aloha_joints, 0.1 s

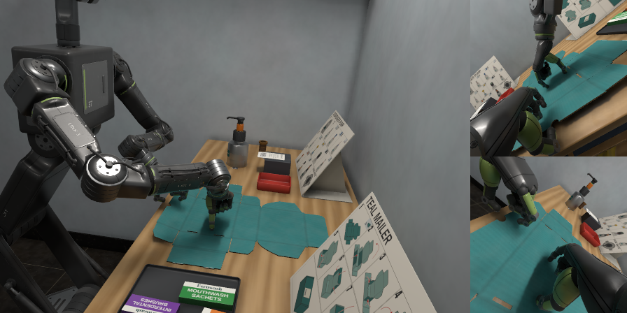R joints 52 26 -65 73 86 -63 -58, 491 -56 816, 1 1 -100, -1 100 1, 47, tips 11 4 123, 18 89 124, 6 44 75, -10 40 66, -22 39 60. L joints 33 19 -87 120 -16 -98 84, 346 -5 828, 22 -1 -97, -97 1 -22, 27, tips 16 -19 106, 16 -77 108, 6 -44 75, -10 -40 66, -21 -39 59. Torso joints 457. Base. Camera 634 -1111 1394, -8 94 -32, 99 12 8
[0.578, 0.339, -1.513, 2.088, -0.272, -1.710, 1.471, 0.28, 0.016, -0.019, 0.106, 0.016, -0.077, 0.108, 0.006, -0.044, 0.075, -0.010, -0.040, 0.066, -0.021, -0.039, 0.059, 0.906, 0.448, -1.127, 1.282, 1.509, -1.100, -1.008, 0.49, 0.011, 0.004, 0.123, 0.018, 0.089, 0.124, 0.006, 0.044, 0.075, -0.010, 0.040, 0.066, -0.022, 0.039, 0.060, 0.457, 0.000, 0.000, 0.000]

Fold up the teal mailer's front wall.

[0.546, 0.414, -1.510, 2.084, -0.263, -1.634, 1.493, 0.30, 0.016, -0.017, 0.106, 0.016, -0.078, 0.107, 0.006, -0.044, 0.074, -0.010, -0.040, 0.066, -0.021, -0.039, 0.059, 0.879, 0.443, -1.130, 1.249, 1.512, -1.081, -1.033, 0.34, 0.019, 0.011, 0.124, 0.016, 0.085, 0.125, 0.007, 0.044, 0.074, -0.010, 0.040, 0.066, -0.021, 0.039, 0.059, 0.456, 0.000, 0.000, 0.000]
